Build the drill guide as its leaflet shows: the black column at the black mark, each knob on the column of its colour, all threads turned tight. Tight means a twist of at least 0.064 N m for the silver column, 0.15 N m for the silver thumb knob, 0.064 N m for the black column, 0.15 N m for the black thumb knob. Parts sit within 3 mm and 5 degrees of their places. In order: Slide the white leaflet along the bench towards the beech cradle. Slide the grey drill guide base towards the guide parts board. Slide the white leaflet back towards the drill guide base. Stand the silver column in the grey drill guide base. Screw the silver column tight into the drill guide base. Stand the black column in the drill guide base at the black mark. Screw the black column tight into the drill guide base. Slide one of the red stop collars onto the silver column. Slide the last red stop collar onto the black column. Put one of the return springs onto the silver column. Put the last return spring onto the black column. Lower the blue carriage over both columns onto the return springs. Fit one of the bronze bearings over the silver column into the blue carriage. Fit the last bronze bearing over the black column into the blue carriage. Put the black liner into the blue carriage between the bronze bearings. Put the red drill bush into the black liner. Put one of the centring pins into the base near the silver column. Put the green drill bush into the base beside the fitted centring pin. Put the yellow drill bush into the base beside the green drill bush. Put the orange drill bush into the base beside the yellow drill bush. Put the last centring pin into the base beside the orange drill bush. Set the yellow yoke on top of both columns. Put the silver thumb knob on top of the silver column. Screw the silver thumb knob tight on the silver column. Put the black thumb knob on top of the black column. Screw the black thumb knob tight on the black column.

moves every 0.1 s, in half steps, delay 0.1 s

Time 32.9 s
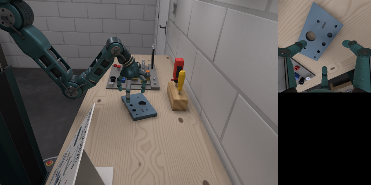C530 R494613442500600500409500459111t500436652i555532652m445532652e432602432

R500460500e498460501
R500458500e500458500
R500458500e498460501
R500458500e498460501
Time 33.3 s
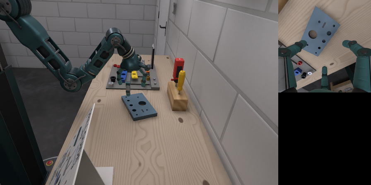C530 R494604442500600500409500459111t500436652i555532652m445532652e431593432

R500462500e496460499
R500470500e491462498
R499484498e492478500
hold
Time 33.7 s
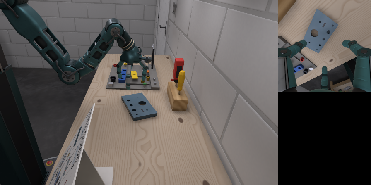C530 R494596442500600500409500459111t500436652i555532652m445532652e430583432

R500500500
hold
hold
R499498498i499499500m501499500
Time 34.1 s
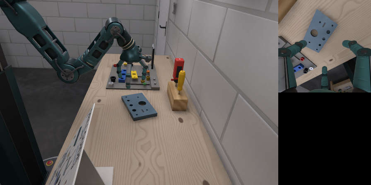C530 R494596442500600500409500459110t500436652i555532652m445532652e430583432

R500494485498502499500t500505500i494497500m506496500
R502488467497502495500t500511500i489494500m511494500
R505480441494504493500t500511500i489494500m511494500
R507474416492506492500t500508500i489494500m511494500
